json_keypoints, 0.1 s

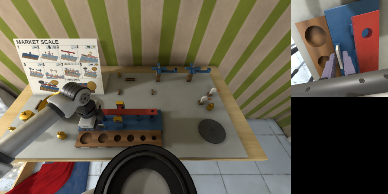R 489 214 63, 0 0 -100, 100 1 0, 18. Base. Head 0 52. Camera 245 0 586, 61 0 -79, 0 -100 0
{"arm": {"points": [489.2, 214.8, 182.9, 469.9, 214.1, 63.0, 507.5, 214.4, 62.9]}, "base": [0.0, 0.0, 0.000], "head": [-0.002, 0.909]}

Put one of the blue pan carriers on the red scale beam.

{"arm": {"points": [489.2, 215.1, 191.9, 469.9, 214.1, 72.0, 507.5, 214.5, 71.9]}, "base": [0.0, 0.1, 0.000], "head": [-0.003, 0.909]}
